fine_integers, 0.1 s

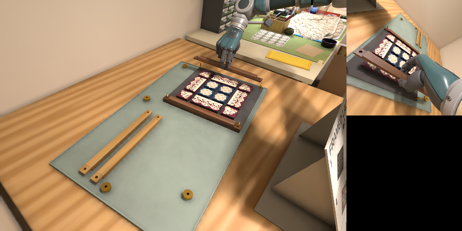R 457 -442 91, 2 4 -100, 27 96 5, 18, tips 15 29 124, 24 62 125, 6 62 125, -10 43 56, -22 42 51. Base. Camera 407 396 522, 23 -71 -66, -94 -34 3
45689,-44195,9087,4346,30982,707,1766,1508,2946,12383,2357,6197,12526,649,6226,12487,-1046,4293,5576,-2212,4220,5095,0,0,0

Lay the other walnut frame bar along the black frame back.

44323,-46390,8239,3484,31140,569,309,1603,3932,12130,2270,5610,12353,632,5794,12318,-1066,4324,5548,-2173,4220,5107,-1,1,0
